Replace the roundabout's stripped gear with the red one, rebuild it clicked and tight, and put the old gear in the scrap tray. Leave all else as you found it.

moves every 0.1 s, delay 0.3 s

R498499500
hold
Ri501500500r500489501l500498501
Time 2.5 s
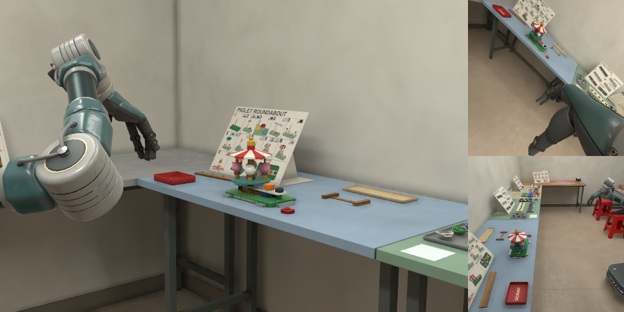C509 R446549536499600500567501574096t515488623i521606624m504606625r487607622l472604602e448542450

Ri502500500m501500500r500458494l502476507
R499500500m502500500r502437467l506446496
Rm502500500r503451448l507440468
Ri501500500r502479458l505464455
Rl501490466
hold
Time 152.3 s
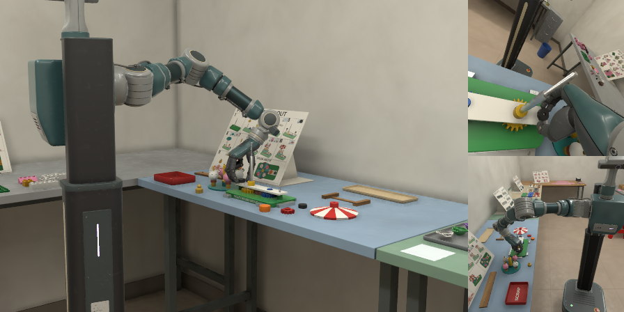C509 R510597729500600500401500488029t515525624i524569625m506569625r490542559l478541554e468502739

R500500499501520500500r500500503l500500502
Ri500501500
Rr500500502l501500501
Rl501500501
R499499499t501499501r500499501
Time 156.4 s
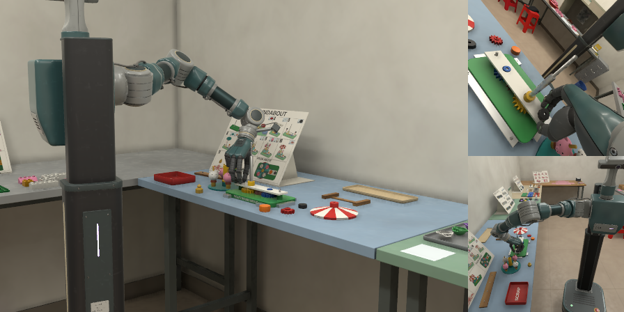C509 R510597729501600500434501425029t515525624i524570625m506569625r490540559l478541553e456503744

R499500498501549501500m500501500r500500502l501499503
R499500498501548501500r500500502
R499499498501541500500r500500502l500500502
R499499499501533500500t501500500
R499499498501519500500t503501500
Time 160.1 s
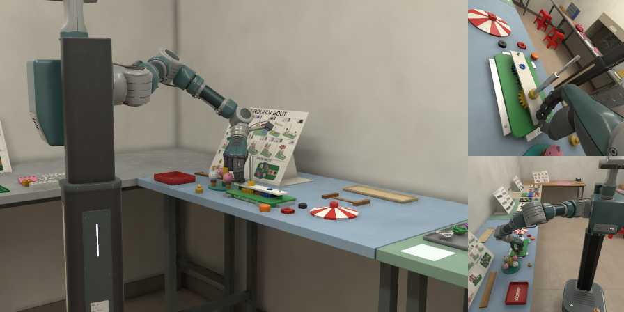C509 R509597729500600501499501400017t513530624i524565625m507561625r490542557l478541552e438500747

R502499500500498499500
hold
Rt506520493r500501500
R503499501t505515496i499492498m499491497
R503499501500500500500t501505499i500497499m500497499r499500500
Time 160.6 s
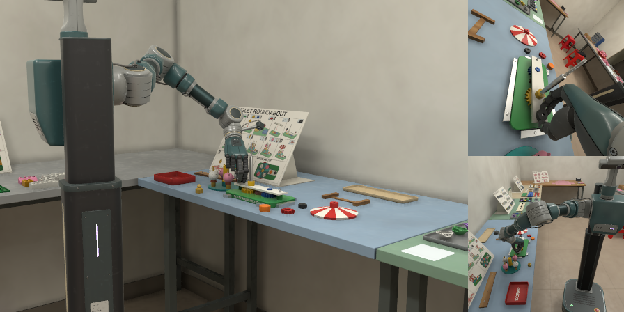C509 R509597728500600500518500402017t512530624i524564625m507561625r490543556l478542551e436500747

R503499501500501500500t500499500i500501500m500501500r500499500
R503499501500505499500t500499500i500501500
R503500500500512499500t501498500i500502500m500501500
R502500500501530500500t501498500i500502500m500501499
R501500500501548501500t501496500i500504500m500505499r500500501l500499501e543508495
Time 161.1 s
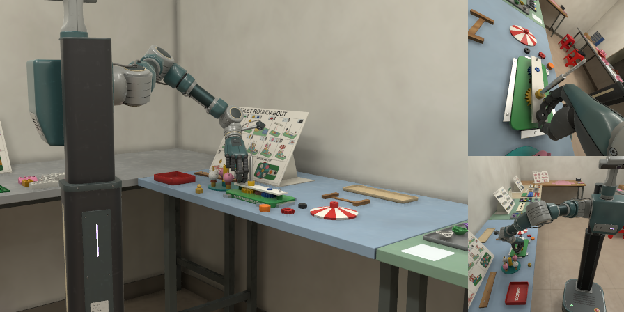C509 R509597729500600500515500401021t512529624i524566625m506563626r490542556l478542551e437500747

R500500499500557501500t502496500i500502500m500505499r500499502
R500499499500559501500t502498500m500504499r500498506l501498505
R499498498501560501500m500501500r500499505l501499504
R499499498501560501500l501498504
R499499498501560501500r500500502l500500504
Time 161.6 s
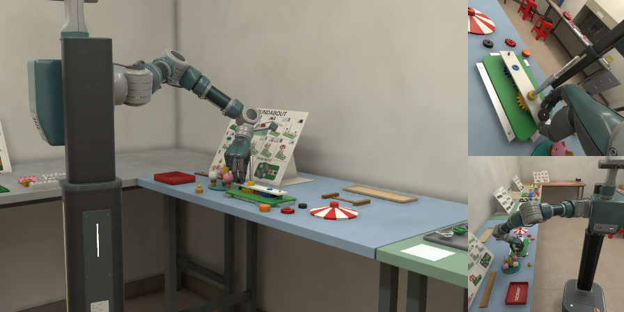C509 R511597729501600500436500423031t514524624i524569625m506570625r490541559l478540553e455503744

R499499498501558501500m500499500r500500502
R499499498501548501500r500500502l500500502
R499499498501536500500r500500502l501500501
R499499498501520500500r500500502
hold
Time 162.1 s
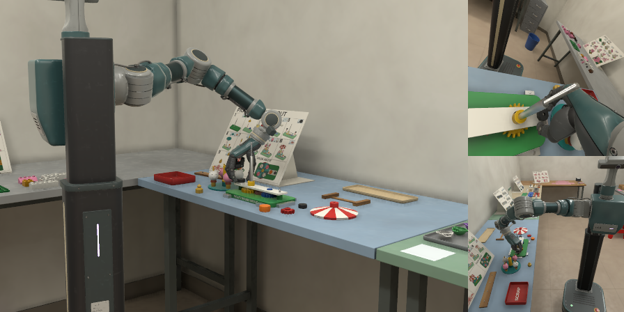C509 R510597729500600500401500516030t514524624i524569625m506570625r490541564l478539559e470500738

R500500499r500500501
hold
Rt501501500i500497500m500498500
Rt501504500i500495500m500496500
Ri500495500m500496500
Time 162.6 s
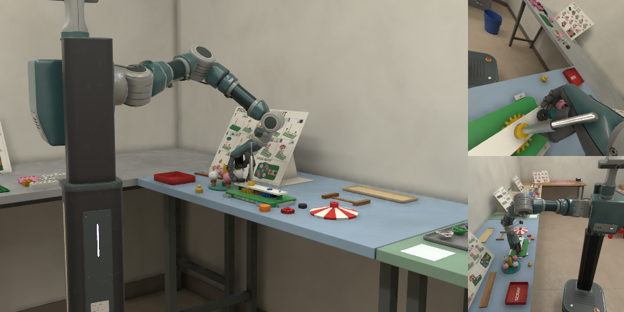C509 R510597729500600500406500533030t514524624i524569625m506569625r490540566l479539559e472499737

Ri500494500m500495500
Rt500503500i500499499m500495500
Rt500499500i499498499m500500499
Rt500506499i499495499m500498499r500500499
Rt501511497i499493498m500496498r500500497l500500497
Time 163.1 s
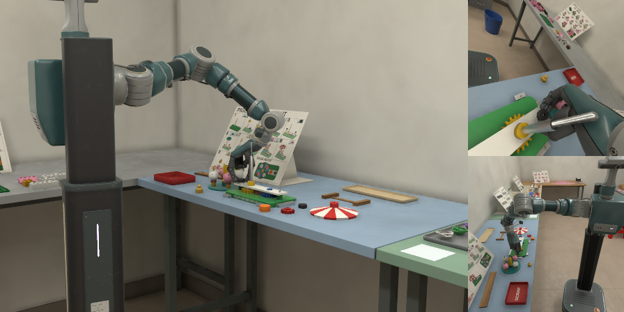C509 R510597729500600500405500533022t515527624i524565625m506564626r490540566l479539559e472499737

R500499499500496500500i499493498m500495498
R500499499500478500500t501511497i499492498m500494498r500500497
R500499499500457499500r500500497l501501498
R500499499500446499500t501511497i499491498l501501498
R500499499500443499500t501513497i498490498m499493498r500500497l501501498
R500499499499442499500t501515496i498489497m499492497l500500498
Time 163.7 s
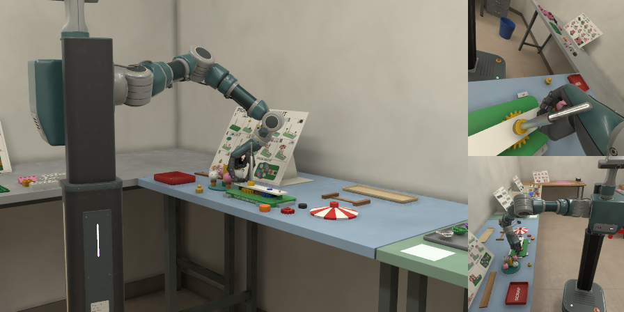C509 R510597729500600501400500502020t515529624i524564626m507564625r490540562l479539556e469501738

R500499499499442499500r500501497l500500498
R500499499499442499500l500500498
R500499499500441499500l500501498e459496510
R500499500500441499500r499501499
R501499500499445499500
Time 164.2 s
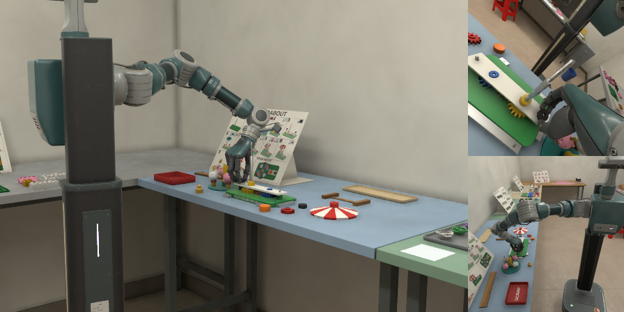C509 R510597729500600501448501415019t515530624i524564626m506564625r491541558l479540553e452503745

R501499500499465499500
Rr500501499l500501499
hold
R501499500500499500500
hold
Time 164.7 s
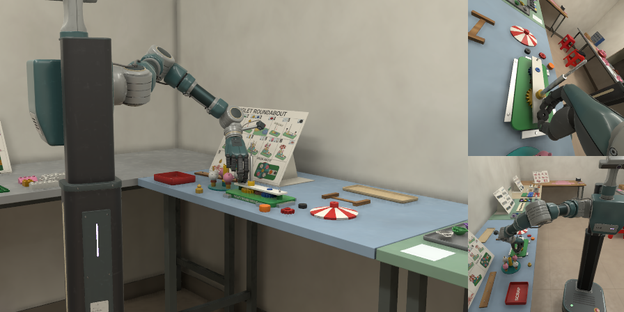C509 R510597729500600500518500402019t514529624i524564626m506564625r490542556l478541551e436499747

hold
R500499500501501499500t502511497i499493498m500494498
R500499500501503499500t501504499i500497499m500498499
R500499500501507500500t500499500i500501500m500501500
R500500500501513500500t500499500i500501500m500501500
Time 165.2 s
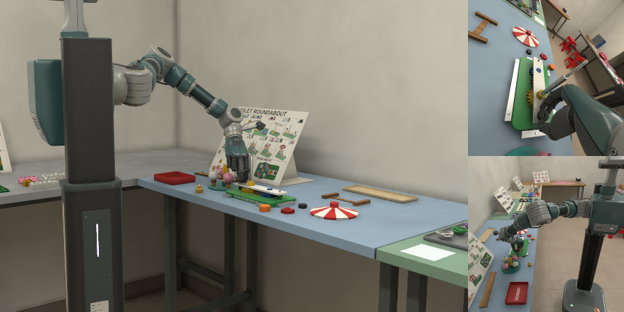C509 R510597729500600500519500402019t514529624i524564626m506564625r490543556l478542550e436500747

R500500499501531500500t500498500i500501500m500501500
R500500499501549500500t500497500i500502500m500502500
R501500499500558501500t500497500i499504500m500503500
R500499498500559501500
R499499497501559501500
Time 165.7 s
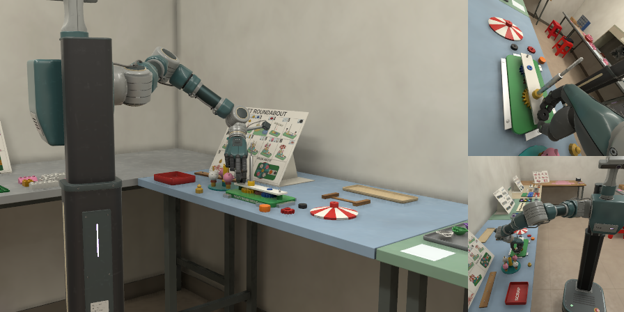C509 R510597729501600500475501403025t514527624i525566626m506567625r490543556l478542550e445502747

R499499498501560501500r500500501l500500501
R499499498501560501500t501499500r500500503l500498504
R499499498501558500500i500500499r500499503l501497504
R499499498501548500500r500498506l500499503
R499499498501536500500r500499504l500500502
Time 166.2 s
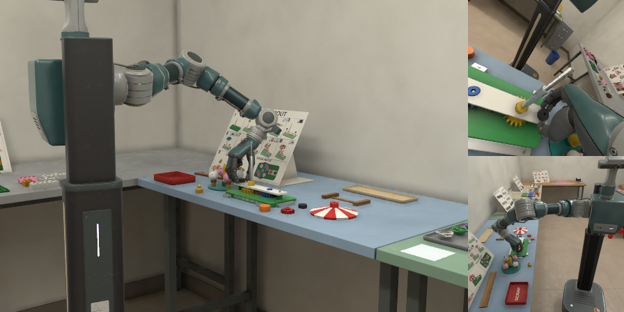C509 R510597729500600499403500476030t514525624i523570626m506570626r490542557l478541552e466503740

R499499498501520500500r500500504l500500502
Rm501500500r500500502
Rr500500502l500500502
Rr500500502
Rt501502501i500498501m500497500r500499502l501499503
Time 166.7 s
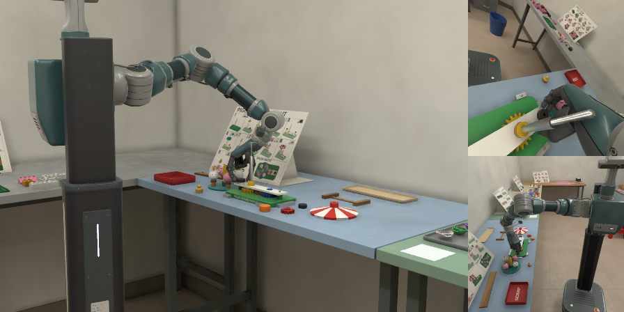C509 R510597729500600500405500530030t514524624i523570625m506570626r490541564l478540556e471500737

Rt501504501i500496501m500494500
Ri500495500
Rt500506500i500493500m500494500
Rt500506499i500493499m500500499
Rt500503499i500497499m500497499
Rt501510497i499495498m499494497r500500498l500501498
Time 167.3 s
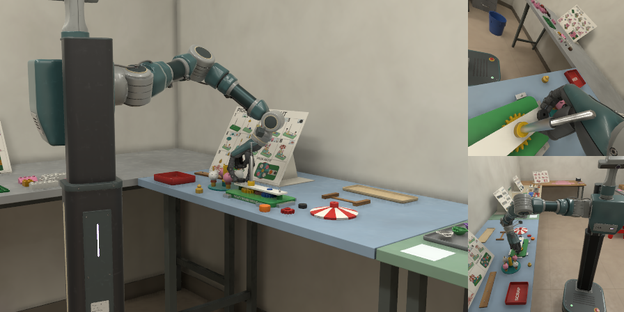C509 R510597729500600500404500530023t515528625i524566626m507565626r490540566l479539560e471500737

Rt501513496i499494498m499492497r500500497l501500497
R500499499500497500500i499493498r500500497l501500497
R500499499500478500500r500500497l501500497
R500499499500457500500r500500497
R499499500500446499500t500512497i499492498m500492498r500500497l500500498
R499499500500444499500t500514496i498491497m500492497r500500497l500500498
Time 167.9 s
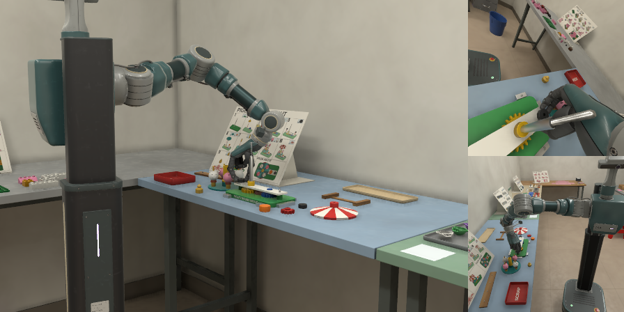C509 R510597729500600500403500525019t516530624i524564626m506564625r490540563l479539557e471500737

R500499499500443499500t501516495i498490497m500491497l500501498
R500500499499443500500t501517495r500501497l500501498
R500499500499443499500
R500499500500443499500l500501499
R500499500500443499500t501516495r499501499l500501499e456493507
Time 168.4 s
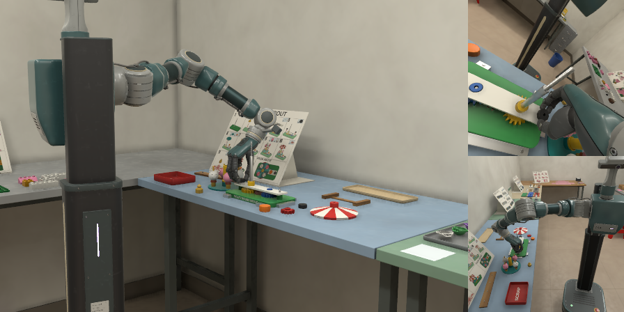C509 R510597729500600501425501433019t515530624i524564626m506564625r491540559l479540553e456504744

R500499500499446499500
R500499500500465499500
Rr500502499l500501499
hold
R500499500500500499500
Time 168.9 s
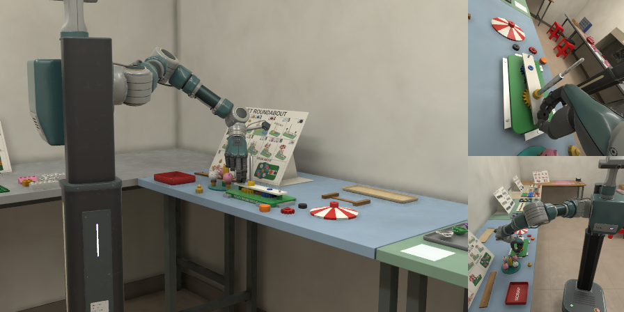C509 R510597729500600500514500401018t515531624i524564626m506564626r490541557l478541551e436500747

hold
Rt501512497i499492498m500493498
R500499499501501500500t500504499i500497499m500497499
R500499499501503500500t500499500i500501500m500501500
R500500499500507500500t500499500m500501500
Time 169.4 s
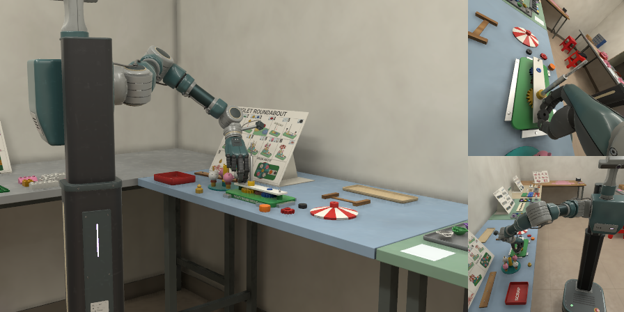C509 R510597729500600500519500402018t515531624i524564626m506564626r490543556l478542550e435500747

R500500499500513500500t500499500i500502500m500502500
R500500499501531500500t500498500i500502500m500502500
R500500499501548500500t500495500i500505500m500504500r500499501l500499501
R500500498501556501500t501496500m500503499r500499502l501497503
R500499498501558501500r500498506l500499504
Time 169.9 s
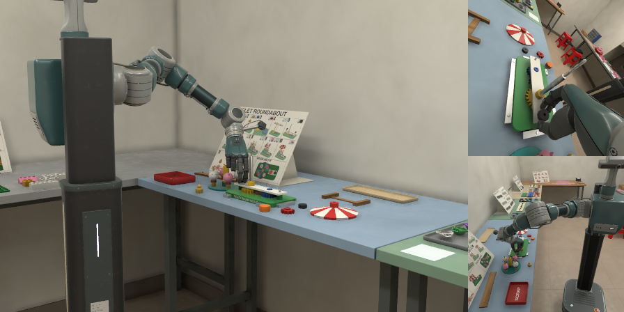C509 R510597729500600500504500400023t514528624i524566626m506567626r490543556l478542550e440502747

R500499497501559501500i500500499r500499504l500499503
R499499498501559501500i500499500l501499505
R499499498501558501500m500499500r500500502l501499504
R499499498501557501500l501500504
R499499498501548501500r500500502l500500502
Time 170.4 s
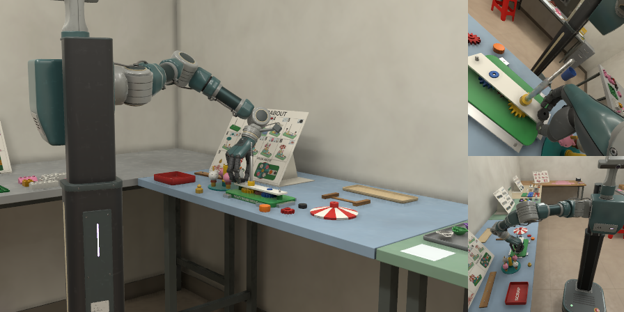C509 R510597729501600500417501445031t515524624i524570625m506570625r490541561l478540555e462504742

R499499498501535500500r500500502
R500499498500519500500r500500502
R500500499500507500500r500500502
R499500499
Rr500499501
